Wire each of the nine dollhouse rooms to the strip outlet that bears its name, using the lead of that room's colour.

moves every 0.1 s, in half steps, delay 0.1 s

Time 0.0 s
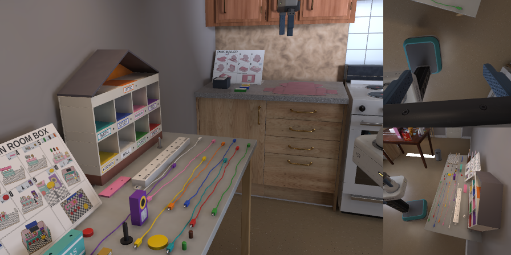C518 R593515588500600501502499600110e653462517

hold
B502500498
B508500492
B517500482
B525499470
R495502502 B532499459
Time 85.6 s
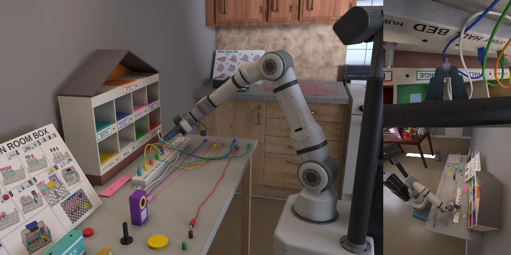C518 R467621590420558485518500402011e575538547

R498518504
R509510489
R521504477
R526498472
R523500473
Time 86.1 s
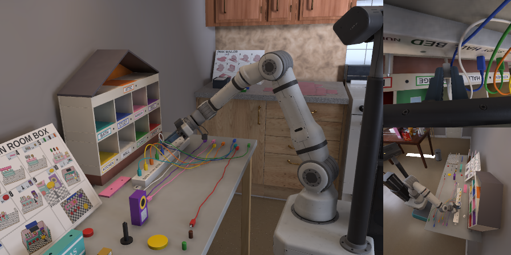C518 R469624589419557486517500401011e574539547

R514500484
R505502493
R501512498
R500520500
R500524500
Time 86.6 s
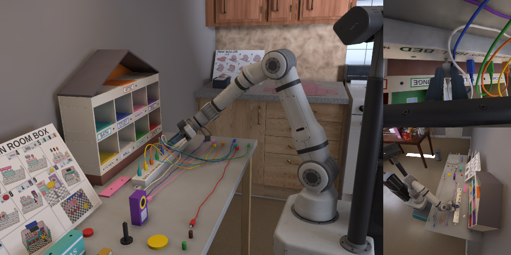C518 R472625586419556486517501401011e576537545

R498530499499498497500
R498526499
R498524499
hold
hold
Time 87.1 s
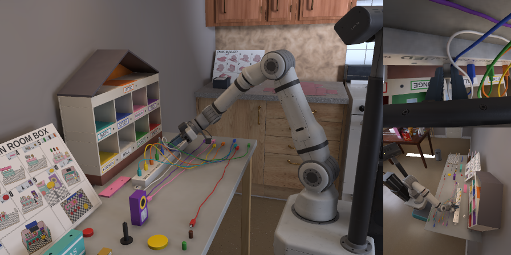C518 R472626586418555485518500402011e575538546

R496510498
R496498498
R496496498
hold
hold
R498498499499500502510
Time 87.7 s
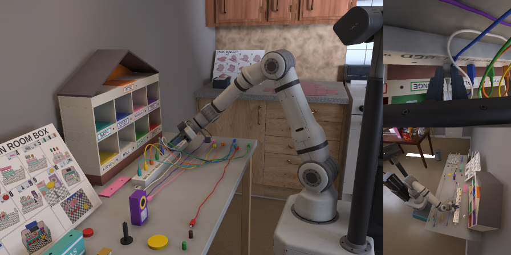C518 R472626586420558486518500402011e576538545

R499498497499500502508
hold
R500500500
hold
hold
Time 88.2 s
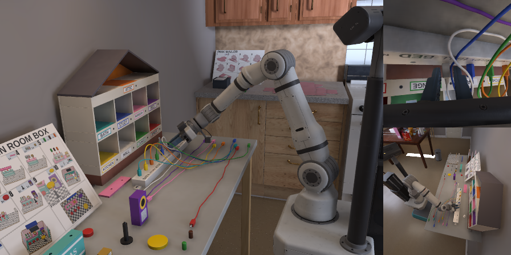C518 R471626586419557486518500402019e576538545

hold
hold
R513490501
R528480506503500499500
R540470513508496492500
R546466520514490482500
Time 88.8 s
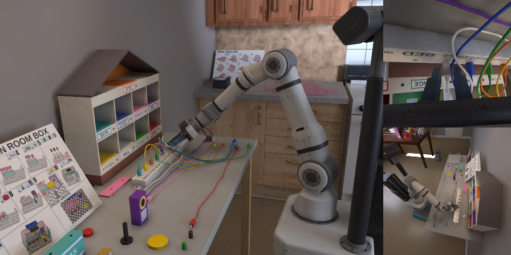C518 R474624586419557486518501402019e578536544

R545464527520484474500
R543464530525480469500
R540468538526478466500
R540468542527478464500
R540470544527480464500
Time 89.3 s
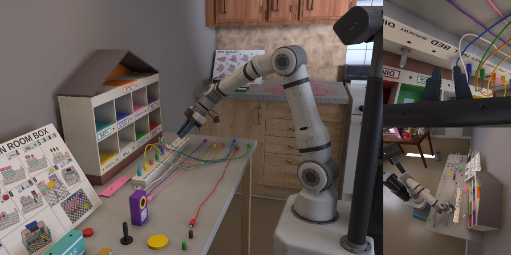C518 R485615593436576488533513406019e584534541

R539472546529480465500
R538476547529478465500
R539482550529478465500
R539490550527480464500
R539496550527480464500
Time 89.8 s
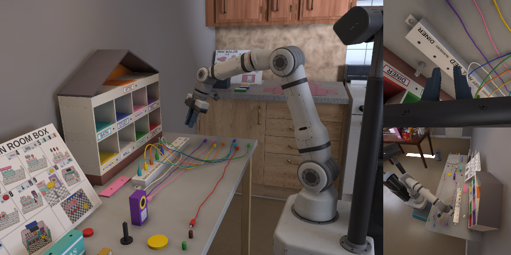C518 R496608606465594501555521419019e582535542

R540502553528478466500
R541506551528478466500
R540514548527480464500
R536522547527480464500
R535532544528478466500
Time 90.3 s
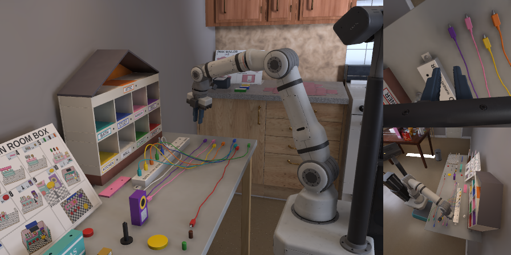C518 R506609619494598521575518436019e578537545

R531538538528478466500
R523544528529480465500
R514548517526480466500
R508542508521484472500
R503528503517488481500
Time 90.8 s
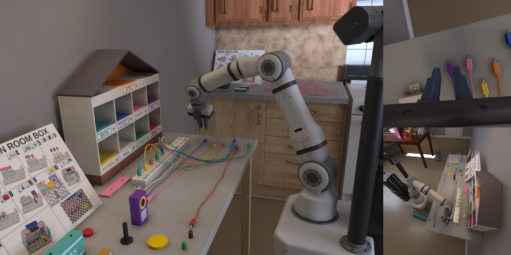C518 R513620628517588545589505455019e572539546

R500516500509494489500
hold
hold
R502498501
hold
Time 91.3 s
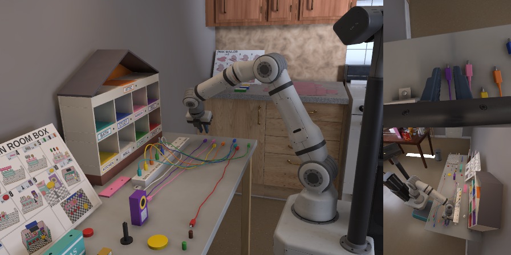C518 R513624628523582553592500460019e569540546

hold
R500520500500498500500
R502538501
R502546501500498500500
R500540500
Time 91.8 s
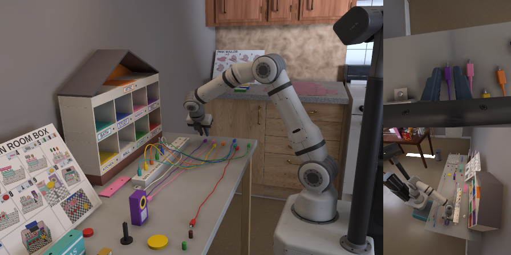C518 R514629628522582553592500461019e569541547

R501530498
R500520500
R500510500
hold
hold
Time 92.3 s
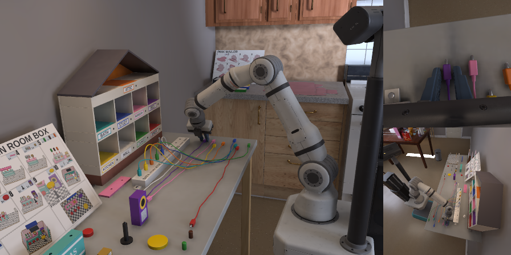C518 R514635628522582553592500461019e567543549

R501500498500500500481
hold
hold
hold
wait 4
R500482500
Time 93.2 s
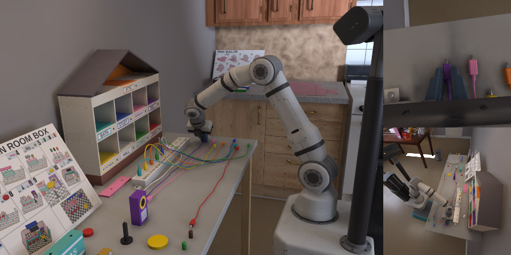C518 R514635628522582553592500461011e566543549

R500464500499500502500
R497446497493506510500
R492440492484514521500
R484440482475520533500
R475444472468524538500
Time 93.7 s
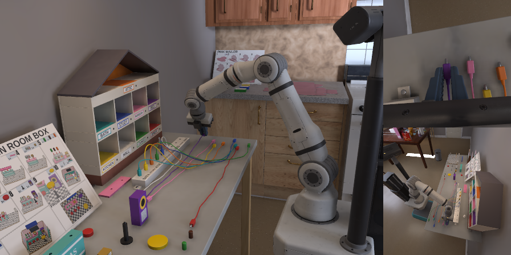C518 R513626627518586547590505457011e571540547

R466458463466526542500
R460472456465526544500
R458484453465526544500
R457492450465526544500
R454500451463528543500
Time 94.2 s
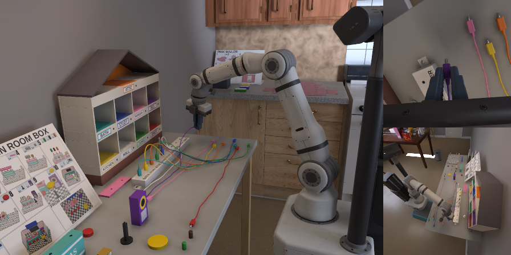C518 R504616617491598518573519434011e577537546

R454504451463528543500
R450504456465526544500
R447506457465526544500
R445508462465526544500
R444512469465528544500
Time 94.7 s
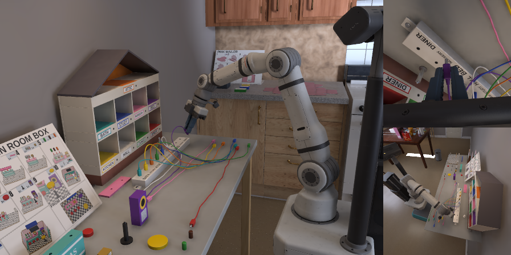C518 R491616605455589495547518414011e581536546

R444514473465528544500
R448514479466526542500
R457512488473520536500
R470508493480516526500
R484504497
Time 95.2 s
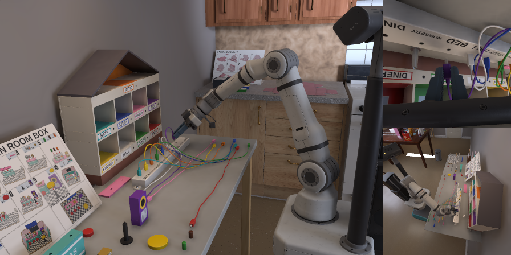C518 R478619599424563486521504402011e579538549

R496500498496502505500
R500500500499500502500
hold
hold
R502512495
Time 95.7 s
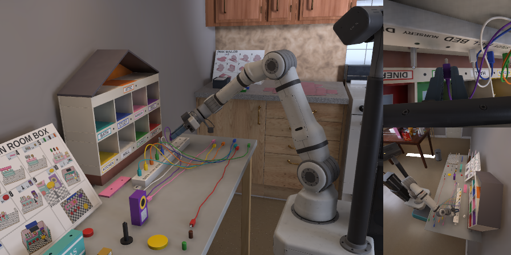C518 R476620599419557486518500402011e578538550

R504522491
R501522492
R501518498
R500520500
R500522500
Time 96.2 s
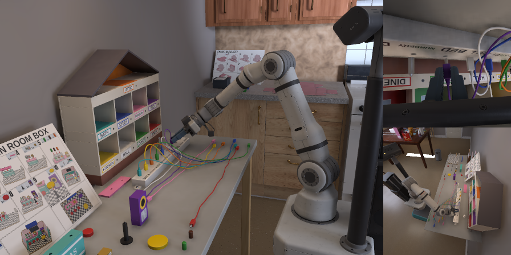C518 R476624597419557485518500402011e577539550

R500522500
R501526498
R501528498
R499524497
hold
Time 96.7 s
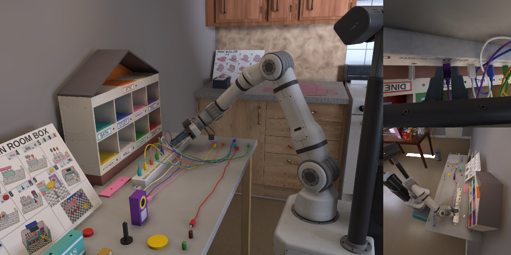C518 R476627598418556486518501402011e576540552

hold
R498512499
R498500499
R498498499
hold
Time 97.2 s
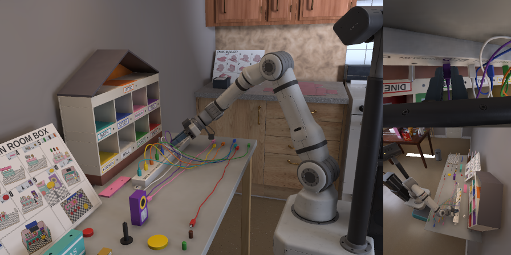C518 R476627598419557486518500402011e576540551

hold
hold
R501500498500500500510
R501500498500500500508
hold
R500500500
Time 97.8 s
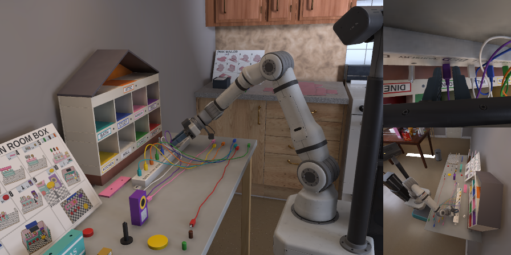C518 R476627597419558486518500402020e576539551

hold
hold
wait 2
R514490502
R530478507501500498500
R547464512509494489500
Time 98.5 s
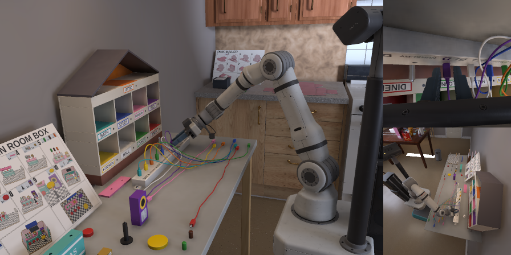C518 R478625598420558486518500402019e577539551

R554460517516486479500
R556458523525480469500
R555460529530476461500
R554460531535474456500
R554460535535474456500
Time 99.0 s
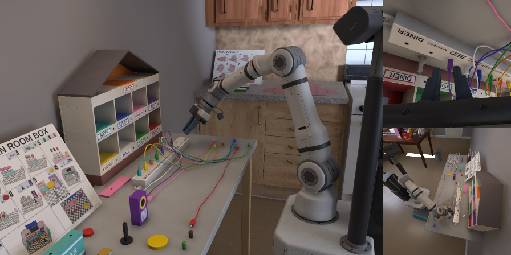C518 R492615603439578488534513407019e584535546

R555466538535474456500
R556474540533474456500
R559484539534474454500
R561494540535474456500
R559506539535474456500
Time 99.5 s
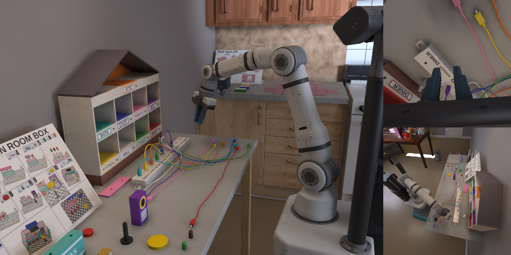C518 R507608614475597506561521423019e584534543

R559516539533474456500
R554530537533474456500
R549542533533474456500
R537552525535474456500
R524556515535474456500
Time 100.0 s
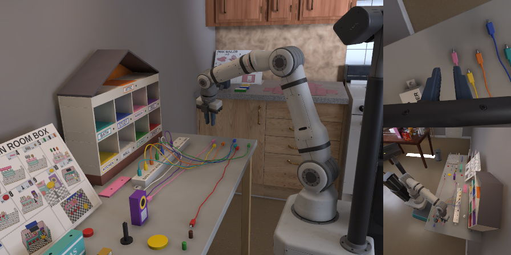C518 R521615623508594534583512445019e582535543

R511548505527478464500
R504534502520484474500
R502518501510492487500
R500506500504496495500
hold
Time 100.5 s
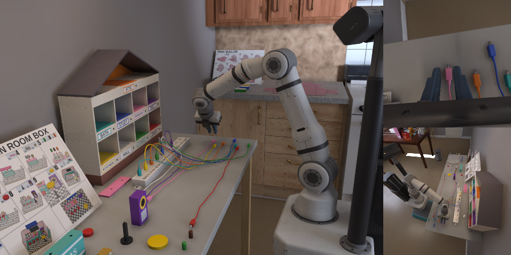C518 R523624625523582553591501459019e577536542

hold
R501520498498504499500
R501538498498506499500
R500546500
R500540500500502500500
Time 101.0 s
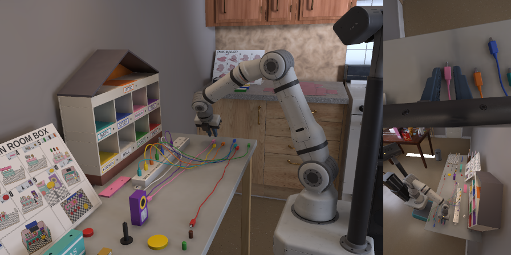C518 R523629625525582552590500457019e575538544

R501530498
R501522498
R500510500
hold
R500500500
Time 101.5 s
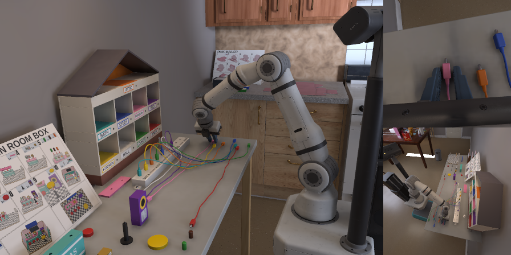C518 R523635625525582552590500457019e572539546

R500500500500500500481
hold
hold
hold
hold
hold
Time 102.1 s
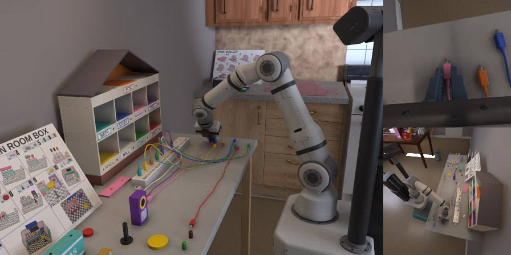C518 R523635625525582552590500457011e572539546

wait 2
R500484500
R500466500499502502500
R496448498491506511500
R493442497484512521500
R484440493476518533500
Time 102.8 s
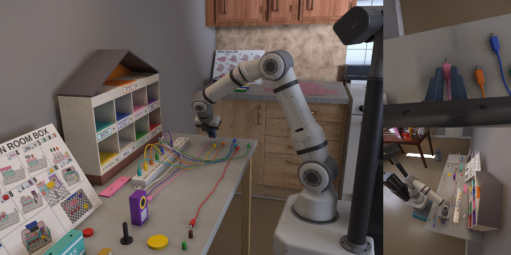C518 R523627624522585547589502454011e574538544

R473446488470524539500
R459456484465526544500
R449470482467526544500
R444482477467526544500
R443492477467524544500
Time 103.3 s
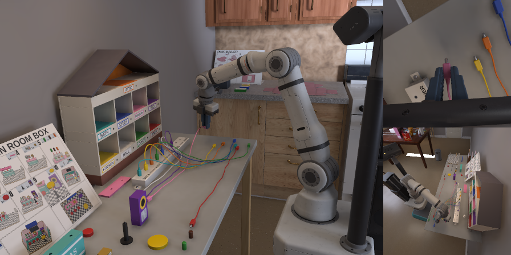C518 R513616621495598520573517434011e580536545

R440500478467524544500
R438502477467526544500
R440506478465526544500
R439508480467526544500
R440510482467526544500
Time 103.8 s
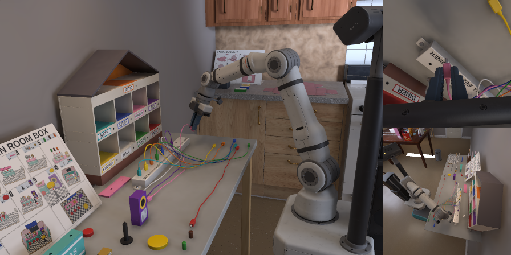C518 R498616615459591496548518414011e581537549

R440510482467526544500
R444512484467524544500
R447514487468524543500
R460512491473520536500
R472508494480516526500
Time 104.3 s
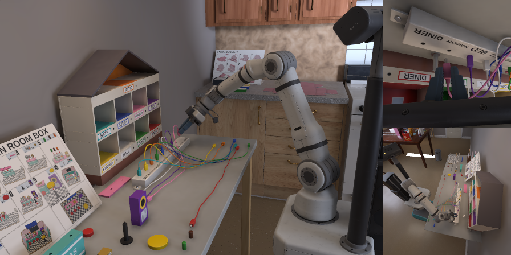C518 R483619611426565486523505403011e579539554

R486504498489510515500
hold
hold
R501498498
hold
hold
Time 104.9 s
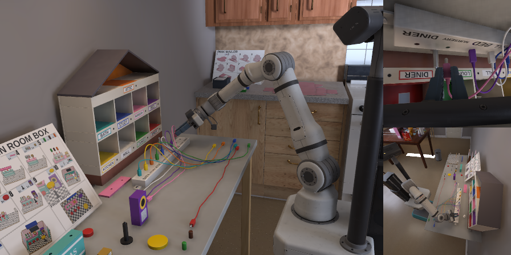C518 R480620610419557486517500401011e578540555

R500510496
R501520492
R501522492
R502518496
R500520500
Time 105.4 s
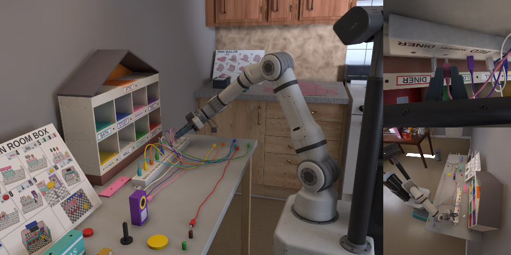C518 R480623609419557486517500401011e578541556

R500522500
R500522500
R499526497
R499526497
R499522497
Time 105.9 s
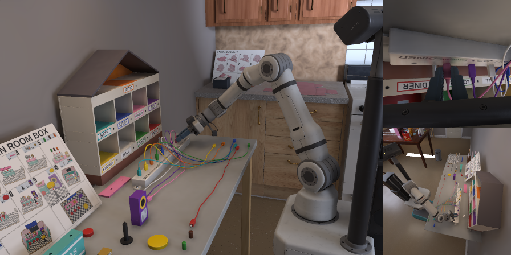C518 R480627609418556486517501401011e576542557

hold
R499524497
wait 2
R499510497
R499500497
R499496497
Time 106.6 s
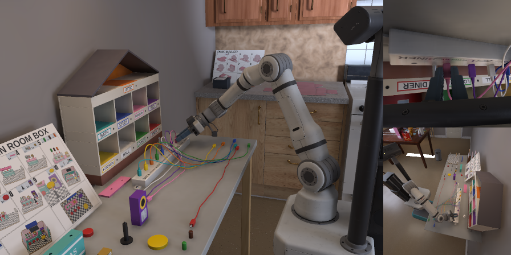C518 R480627609418556486517501401011e576542558

hold
hold
R501498498500498500510
R500498500500500500508
R500500500
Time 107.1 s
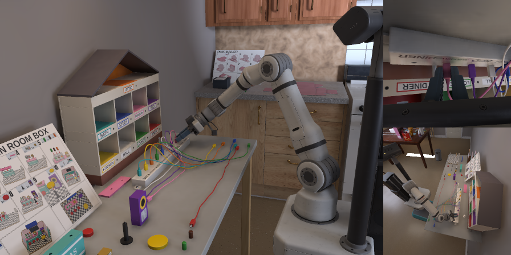C518 R480626609419558486517501402016e577542557

hold
hold
hold
hold
hold
R517486501
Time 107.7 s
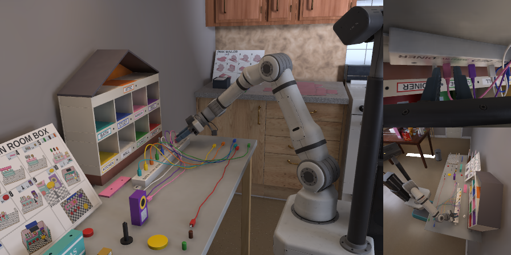C518 R480627609419558486517500401019e576542557

R538474504501498498500
R558462502509492491500
R568458500516486479500
R574456496525480467500
R578456493530476461500
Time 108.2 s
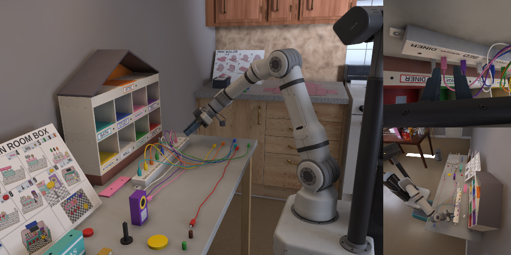C518 R493619610427566486524506403019e583537552

R579460489532474457500
R581464486533474456500
R582470484536474454500
R583476485536472454500
R584486483534472454500
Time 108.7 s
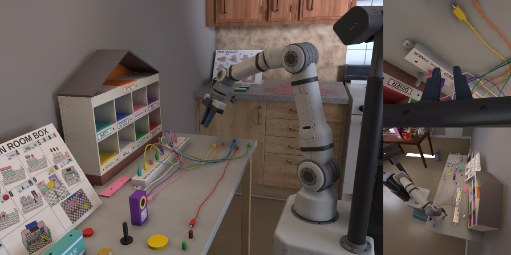C518 R516609606463593500553521418019e594531536

R586494483533474456500
R587504482533474456500
R587514482533472456500
R582526482534472454500
R575536483536474454500
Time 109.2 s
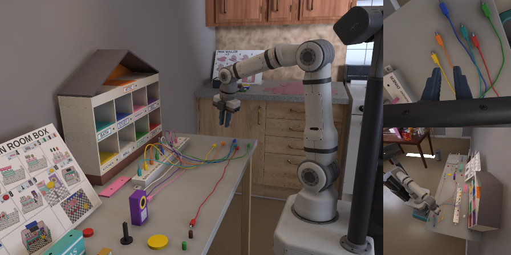C518 R536610602495598521575517437019e601529526

R561548486535474456500
R545556492532474457500
R524550495527478464500
R510538498520484474500
R503520499510492487500
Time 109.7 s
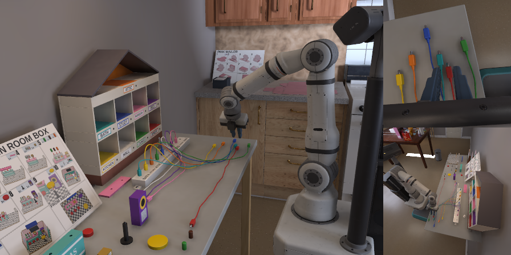C518 R548622599521584549591502458019e603528522

R500508500502498495500
hold
hold
R501518503500494500500
R500538504500486500500
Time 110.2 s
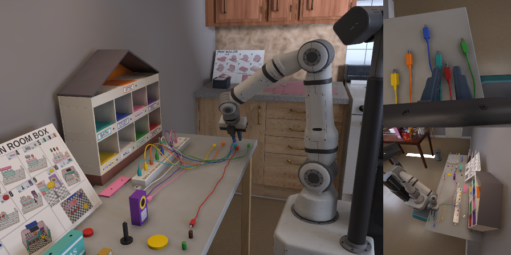C518 R548625600523582553592500461019e600529524

R501546503
R502542501
R500532500
R500520500
R500510500
